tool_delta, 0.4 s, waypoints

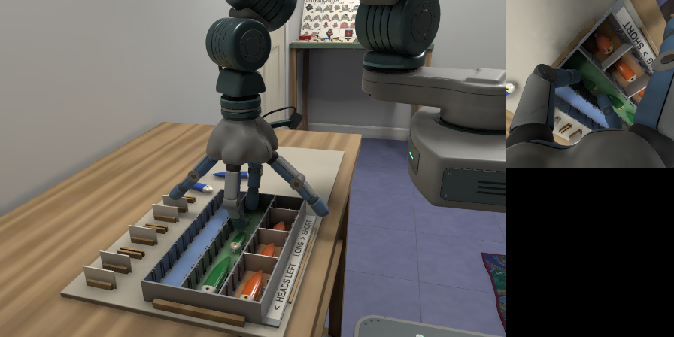R -23 332 605, 0 100 0, -29 0 -96, 44, tips 0 -31 158, 124 0 138, 0 31 158, -124 0 138. Base. Camera 370, -1 39 92, 100 4 0

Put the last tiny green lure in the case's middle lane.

R485484460500500512488t500506500i500500500m500494500r500500500 B500500500
